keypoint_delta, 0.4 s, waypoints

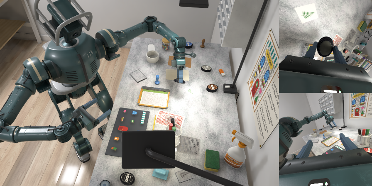R -191 854 710, 71 0 71, 71 0 -71, 90. L 216 956 990, 5 85 -52, 0 -52 -85, 52. Base. Camera 1086, -1 73 68, 100 2 0

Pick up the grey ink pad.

R504500502501501499500501498 L400493446447434463456456417 B500500500
